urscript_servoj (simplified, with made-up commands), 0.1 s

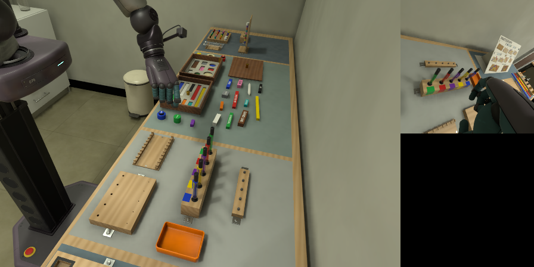R joints -24 33 -5 111 118 -35 -61, 523 66 219, 1 0 -100, 70 -72 0, 25, tips 17 19 106, 16 74 108, 6 44 74, -10 41 66, -21 39 60. Torso joints 823. Base. Camera 752 -544 649, -16 75 -64, 97 25 5
servoj([-0.4180, 0.5826, -0.0815, 1.9431, 2.0547, -0.6195, -1.0671])
rq_move(190)
set_thumb([0.017, 0.019, 0.106])
set_index([0.016, 0.074, 0.108])
set_middle([0.006, 0.044, 0.074])
set_ring([-0.010, 0.041, 0.066])
set_little([-0.021, 0.039, 0.060])
set_torso([0.823])
set_base([0.000, 0.000, 0.0000])

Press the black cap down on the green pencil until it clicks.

servoj([-0.4187, 0.5721, -0.0773, 1.9557, 2.0579, -0.6247, -1.0690])
set_index([0.017, 0.074, 0.108])
set_middle([0.006, 0.044, 0.073])
set_little([-0.020, 0.039, 0.059])
